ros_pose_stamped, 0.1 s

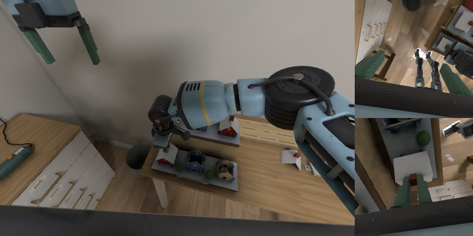R 438 64 916, 0 0 -100, -98 21 0, 14. L 471 287 1261, 0 0 -100, 0 -100 0, 110. Base. Camera 130 4 1414, 69 3 -72, 5 -100 0
right_pose: {position: {x: 0.4376, y: 0.0636, z: 0.9157}, orientation: {x: -0.630, y: 0.777, z: -0.002, w: 0.000}}
right_gripper: {position: 0.0136}
left_pose: {position: {x: 0.4709, y: 0.2867, z: 1.2611}, orientation: {x: 1.000, y: 0.000, z: 0.002, w: 0.001}}
left_gripper: {position: 0.1100}
base: {forward: 0.0000, left: 0.0000, turn_left: 0.000}

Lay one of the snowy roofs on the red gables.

right_pose: {position: {x: 0.4375, y: 0.0637, z: 0.9124}, orientation: {x: -0.630, y: 0.777, z: -0.002, w: 0.001}}
right_gripper: {position: 0.0089}
left_pose: {position: {x: 0.4710, y: 0.2866, z: 1.2610}, orientation: {x: 1.000, y: 0.000, z: 0.002, w: 0.001}}
base: {forward: 0.0000, left: -0.0001, turn_left: 0.000}
